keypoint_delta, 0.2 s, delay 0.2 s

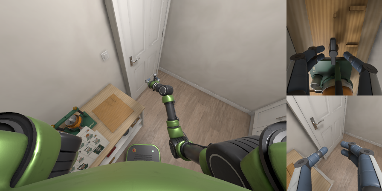R 80 630 556, 0 49 87, 100 -1 1, 33, tips 0 -26 145, 12 24 147, -12 25 146. L -777 912 103, 0 100 0, -74 0 67, 48, tips 0 33 145, 12 -32 146, -12 -33 146. Base. Head 2 58. Camera 1009, 0 85 53, 100 0 0

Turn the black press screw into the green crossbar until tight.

R500500500504500500495500500t500500500i500501500m500500500 L501510500502499496495499502t500500500i500500500m500500500 B500500500
